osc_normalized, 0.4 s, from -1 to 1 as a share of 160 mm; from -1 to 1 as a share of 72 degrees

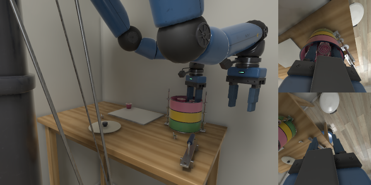R 509 -170 182, 0 0 -100, 0 -100 0, 50. L 578 83 133, 0 1 -100, -22 -97 -1, 50. Base. Camera -47 -449 317, 51 84 -19, 86 -51 2

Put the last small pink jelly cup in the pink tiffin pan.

[0.000, 0.000, 0.000, 0.000, 0.000, 0.000, -0.06, -0.036, 0.097, 0.229, 0.000, 0.000, 0.000, -0.06, 0.000, 0.000, 0.000]
